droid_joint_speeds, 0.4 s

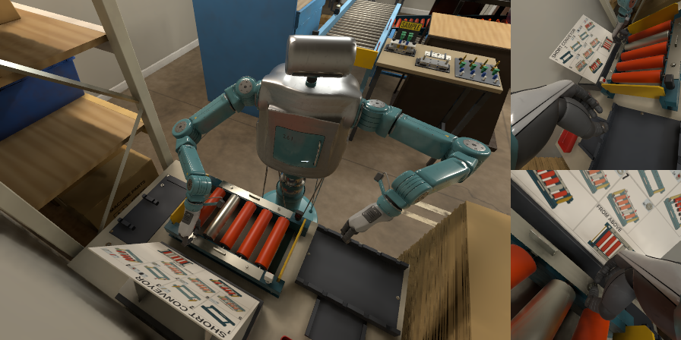R joints 59 47 -61 96 34 -69 57, 584 -282 77, 2 -1 -100, 98 -17 2, 2, tips 17 34 106, 18 58 107, 6 44 65. L joints 102 68 -87 114 93 -58 2, 479 241 248, 0 -1 -100, -71 70 -1, 20, tips 15 -29 125, 21 -64 125, 4 -64 125. Torso joints 306. Base. Camera 897 58 941, -62 -20 -76, -31 95 1

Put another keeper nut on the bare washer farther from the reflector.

[0.00, 0.00, 0.00, 0.01, 0.00, 0.00, 0.00, 0.94, -0.010, -0.008, 0.001, 0.010, 0.016, 0.002, 0.000, 0.000, 0.008, 0.00, 0.01, 0.00, 0.01, 0.00, 0.00, 0.00, 0.79, 0.000, 0.000, 0.000, 0.000, 0.000, 0.000, 0.000, 0.000, 0.000, 0.000, 0.000, 0.000, 0.000]
